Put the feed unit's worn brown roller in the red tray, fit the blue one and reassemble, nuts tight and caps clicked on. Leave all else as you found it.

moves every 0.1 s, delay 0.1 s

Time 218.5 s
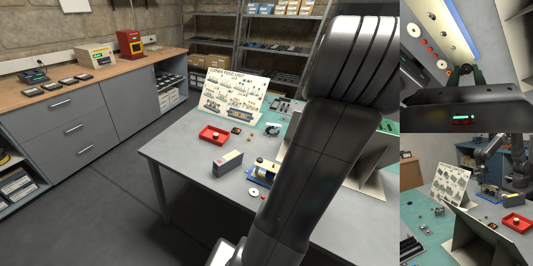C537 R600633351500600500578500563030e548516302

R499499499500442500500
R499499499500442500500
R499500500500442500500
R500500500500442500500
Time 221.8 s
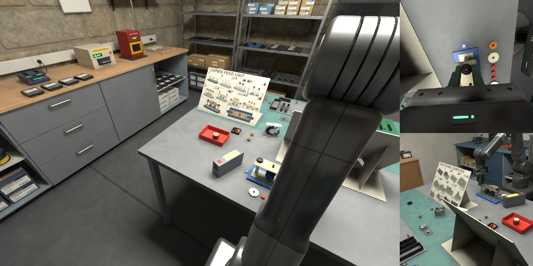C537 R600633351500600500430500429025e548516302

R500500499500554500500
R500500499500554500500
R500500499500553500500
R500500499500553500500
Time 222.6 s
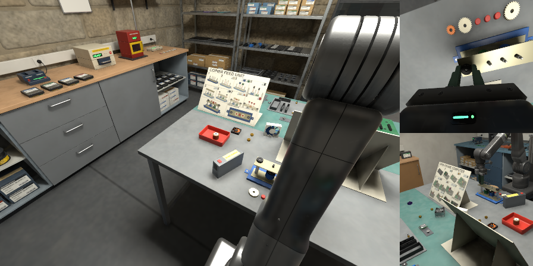C537 R600633351500600500433500574025e548516302

R500500499500542500500
R500500499500533500500
R500500499500529500500
R500500499500528500500
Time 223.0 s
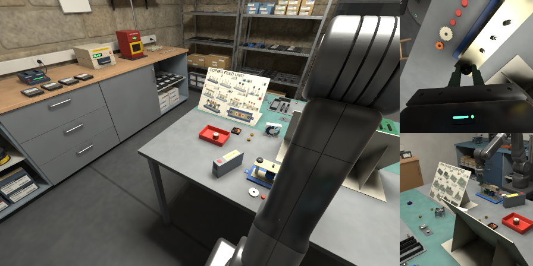C537 R600633351500600500487500599025e548516302

R500500499500527500500
R500500499500527501500
R500500499500528501500
R500500499500528500500
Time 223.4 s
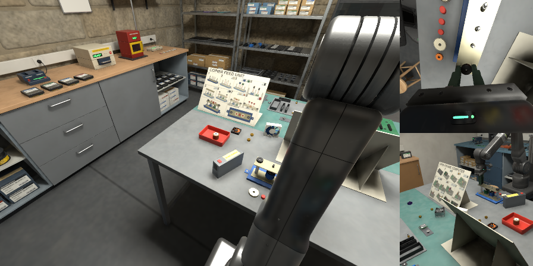C537 R600633351500600500528500596025e548516302

R500500499500528500500
R499500499500527500500
R499500499500521500500
R499500499500514500500
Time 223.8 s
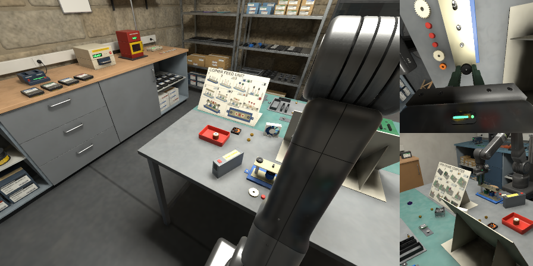C537 R600633351500600500562500578024e548516302

R500500499500511500500
R500499499500497500500
hold
hold
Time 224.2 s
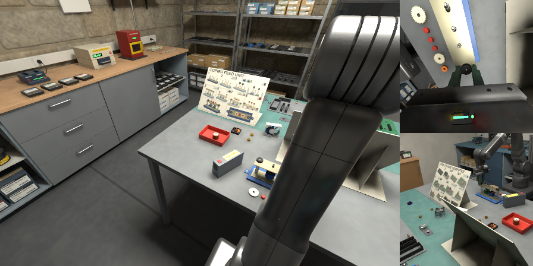C537 R600633351500600500566500575024e548516302

hold
hold
R499499500500507500500
R499499500500514500500
R499499500500519500500
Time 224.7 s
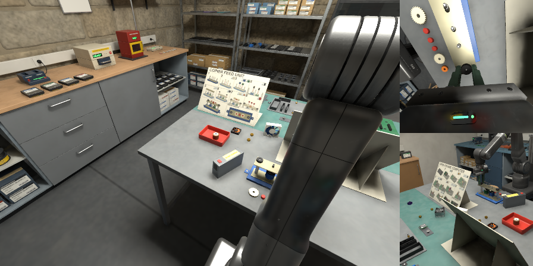C537 R600633351500600500571500571024e548516302

R500500499500519500500
R500500499500512500500
hold
hold
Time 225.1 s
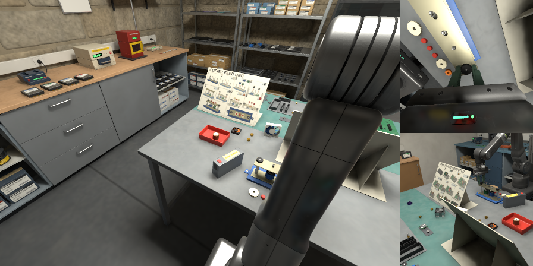C537 R600633351500600500583500556024e548516302

R499499500500502500511
hold
hold
hold
R500500499
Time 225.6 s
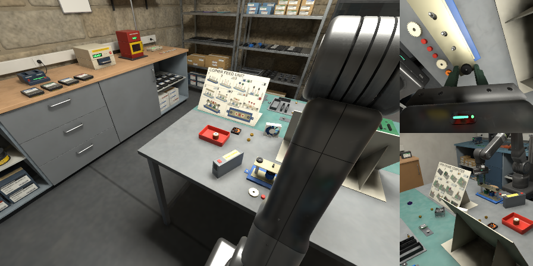C537 R600633352499600500583500555035e548516302

R500500499
R500498499
R499490499
R498482498500500499517
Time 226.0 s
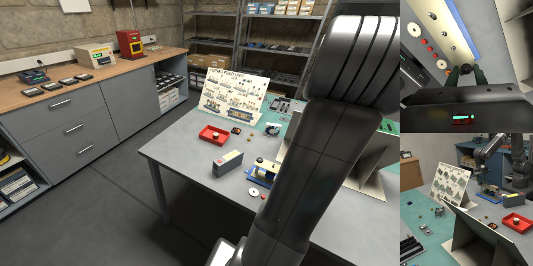C537 R600632351499600500584500555035e548516302

R491481491500497499500
R482485482500493500500
R473493473500488500500
R467503468500484500500
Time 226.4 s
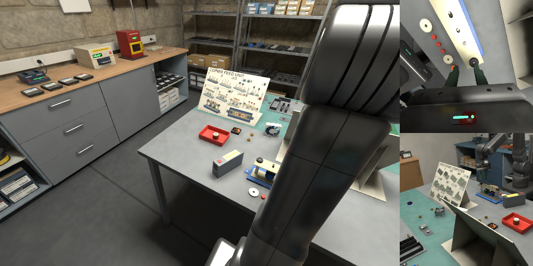C537 R595625346500600500579500561035e542513294

R470521471500483500500
R478536478500483500500
R488541488499485501500
R494537494499488501500
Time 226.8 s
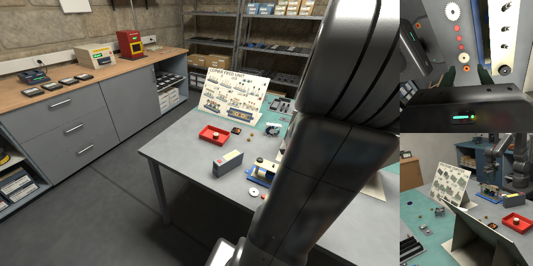C537 R584636335501600500561499579052e537512288

R498528497500492500500
R499519499500496500500
R499510499500498500500
hold
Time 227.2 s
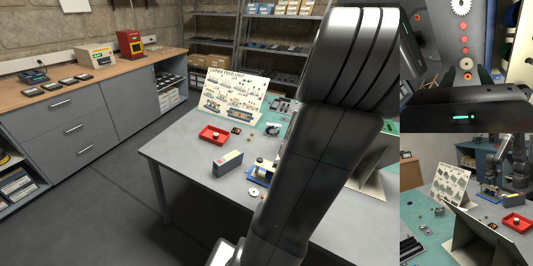C537 R583648334500600500553500585052e543514297

hold
R500499500
R500500500
R500506500
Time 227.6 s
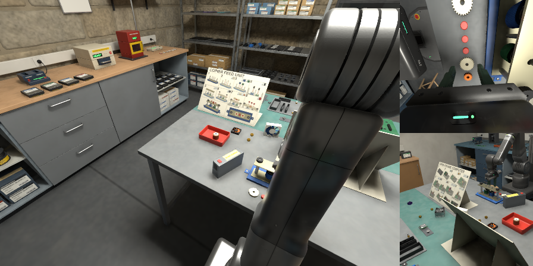C537 R582648334500600500552500585052e543514298

R500513500500501500500
R501516500
R501515500501500500460
R500510500501500500460
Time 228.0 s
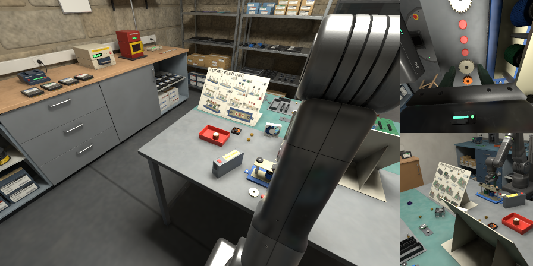C537 R583654334500600500553500585052e546515302

R499505500500501500460
R499502500500500500460
R500501499500500500490
R500501499500500500490
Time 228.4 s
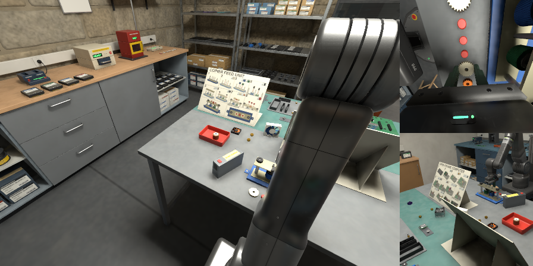C537 R583655334500600501553500585035e547516305

R500501499500500500490
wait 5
R499489499
R500475499
R500461500
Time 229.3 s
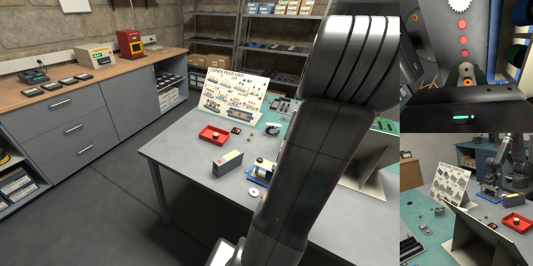C537 R582652334500600501553500585035e546516303

R500453503
R501450508
R503453516
R506465529
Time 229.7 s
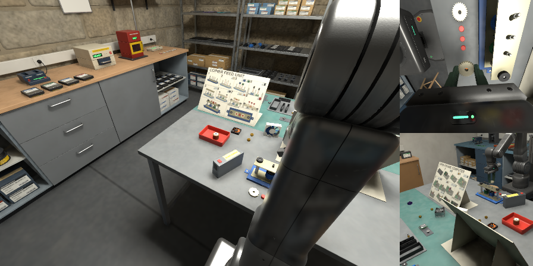C537 R583632337500600501553499585035e537512287

R509478540
R510492542
R508501537
R505507526
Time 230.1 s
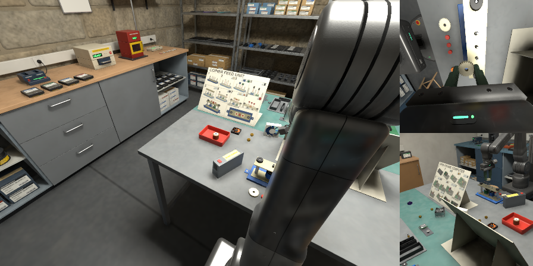C537 R587624353500600500553500585035e539513292

R503509515
R502506506
hold
hold
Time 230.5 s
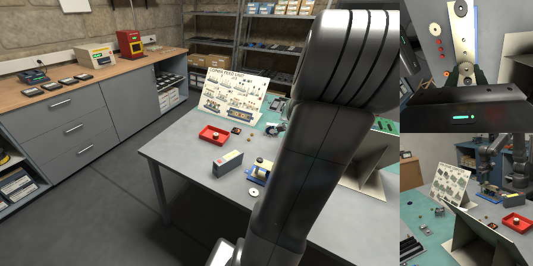C537 R588627359500600500553500585035e542514299

R499500499
hold
hold
R500503500
R500506500
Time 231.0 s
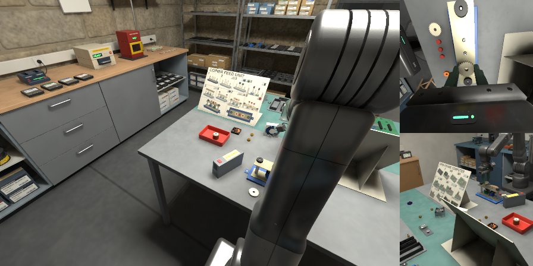C537 R588627359500600501553500585035e542514300

R499507499
R499507499
R500507500
R500507500
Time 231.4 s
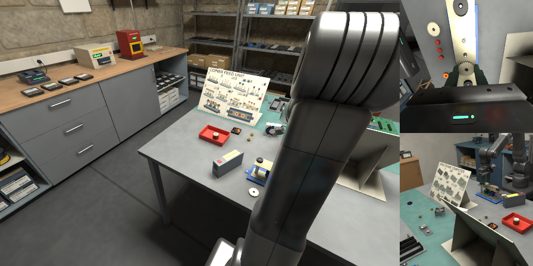C537 R588631359500600500553500585035e543515301

R500506499
R500504499
R500502499
hold
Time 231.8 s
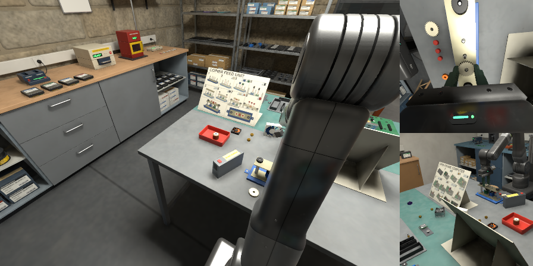C537 R588633359500600501553500585035e544515303

hold
R500500499500500500516
hold
hold
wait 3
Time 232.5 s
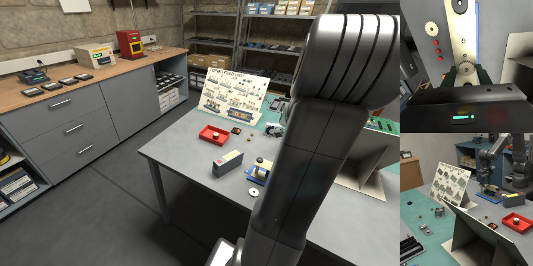C537 R588633359500600500553500585051e544515303

R499498500
R499490500
R500482497500500500486
R502480485
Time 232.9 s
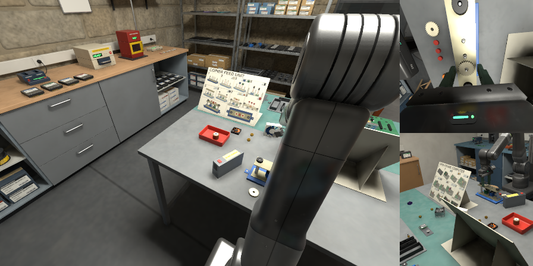C537 R588632359500600500553500585051e543515302

R503484471
R505491456
R507500448
R506516450
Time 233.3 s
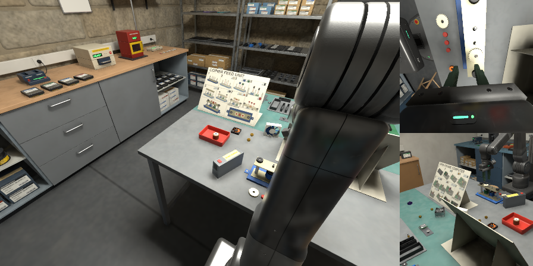C537 R590625347500600501553500585037e539512291

R505531459
R503541473
R502542486
R501534494
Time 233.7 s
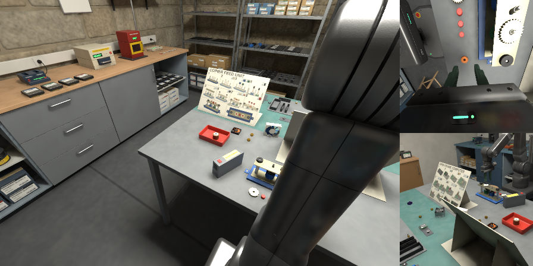C537 R592637330500600501553499585037e541512290

R500523498
R499511499
R499503500
hold
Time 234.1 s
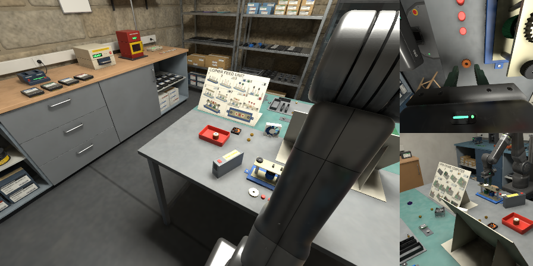C537 R592648328500600500553500585037e547514297

hold
R500507499
R500514499
R500516500
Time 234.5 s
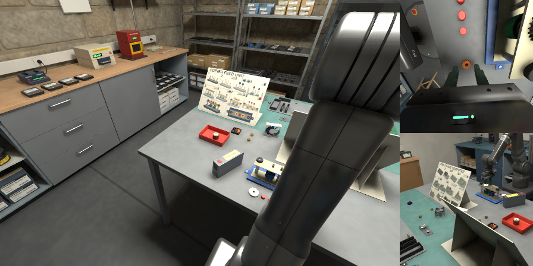C537 R592650328500600500553500585037e548515298

R500514500500500499462
R499510500
R499506500500500500500
hold
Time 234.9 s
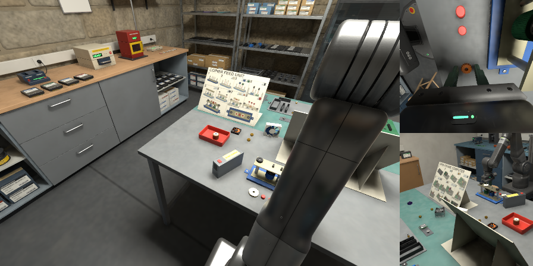C537 R592656328500600500553500585037e552517303

hold
hold
hold
hold
R500488499
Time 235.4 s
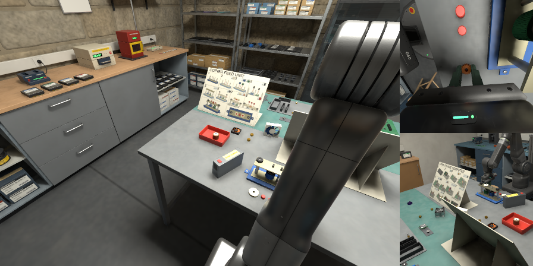C537 R592656328500600500553500585021e552517304

R500474499
R499461500
R498454503
R497452508
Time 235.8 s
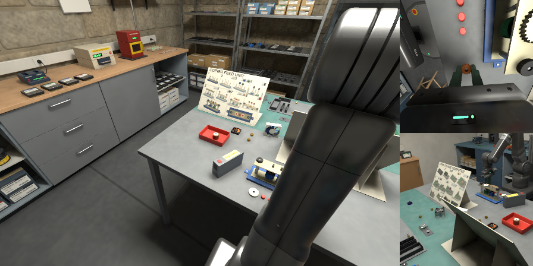C537 R592643329500600500553499585021e546514295

R495454516
R491464528
R487477540
R486490547
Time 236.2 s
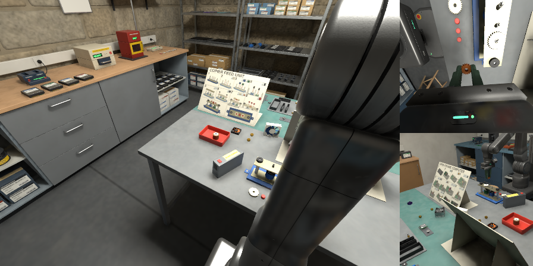C537 R589625338501600500553500585021e537512285

R486498548
R487502543
R488505536
R492508525
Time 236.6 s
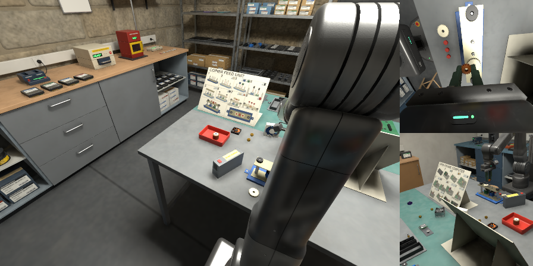C537 R583624357501600500553500585021e539513294

R495509514
R498506506
hold
hold
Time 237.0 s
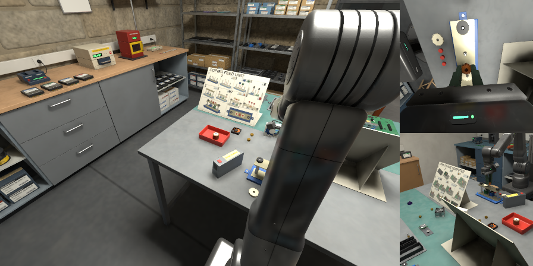C537 R581628363500600500553500585021e540514301

hold
R500503499
R500506499
R500508499
R500508499
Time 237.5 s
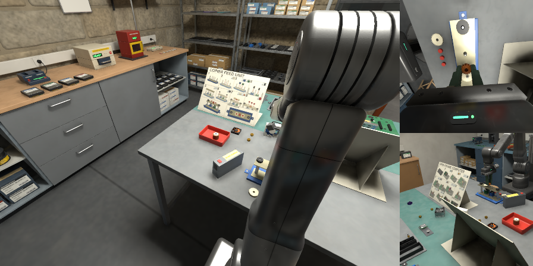C537 R581629363500600500553500585021e540515302

R500507500
R500506500
R500506499
R499505499
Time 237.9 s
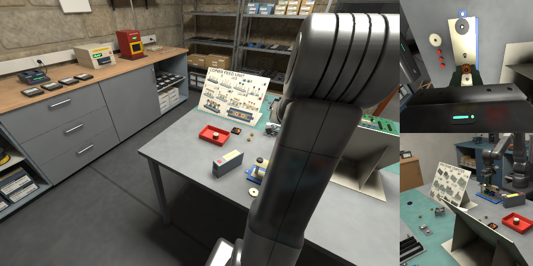C537 R582632363500600500553500585021e541515304

hold
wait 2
R500500499500500500517
hold
hold
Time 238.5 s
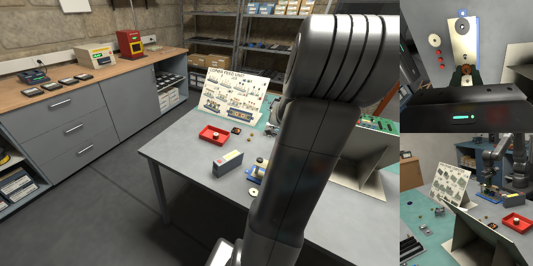C537 R581634363500600500553500585021e541515304

hold
hold
R500499500
R500493500
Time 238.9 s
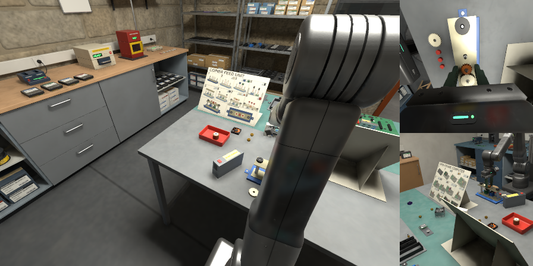C537 R581634363500600500553500585038e541516304

R500484499
R493480496500500500514
R481482491
R468487486
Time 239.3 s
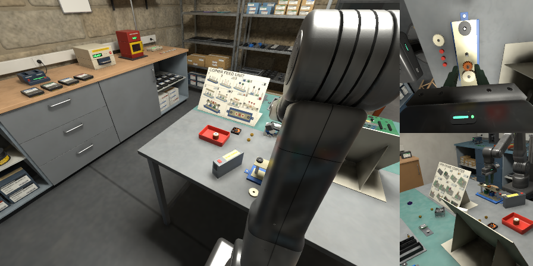C537 R579627362500600500553500585038e540514300

R456495481
R454509480
R460526482
R472538487
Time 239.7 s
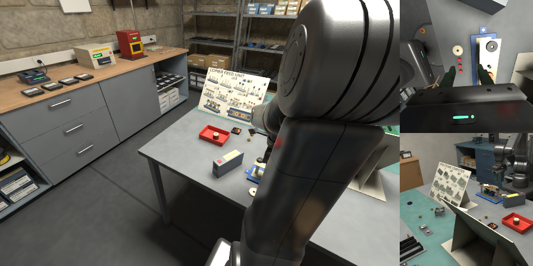C537 R562628355501600500553499585052e533512289

R484542493
R493537497
R498527498
R499516499
